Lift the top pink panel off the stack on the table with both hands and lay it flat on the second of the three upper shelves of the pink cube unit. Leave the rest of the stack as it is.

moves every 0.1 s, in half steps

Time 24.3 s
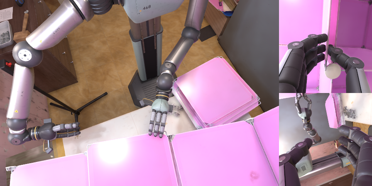C569 R409695283594528520471596501052t500464645i523534647m500534647r477534647e383631343 L501694275478512403500599512000t500509644i523495645m500495646r477494646e553703411

hold
hold
hold
R503494505 L503498505
R505492507
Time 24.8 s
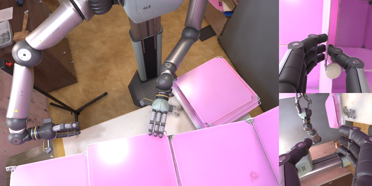C569 R409695283594528520471596501052t500464645i523534647m500534647r477534647e383631343 L501694276478512403500599512000t500509644i523495645m500495646r477494646e553703411

L503498505
hold
hold
hold
L502498500500500500500t500483491i500510495m500509496r500509496
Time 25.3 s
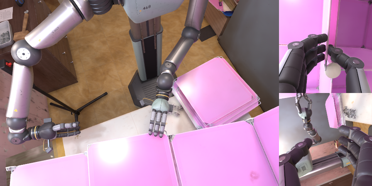C569 R409695283594528520471596501052t500464645i523534647m500534647r477534647e382630344 L501694276478511403500599512000t500509644i523495645m500495646r477494646e554703411

Lt500498500i500501500m500501500r500501500
Lt500501500i500499500m500499500r500499500
hold
Lt500500499i500499500m500499500r500499500
Lt500500499m500499500r500499500
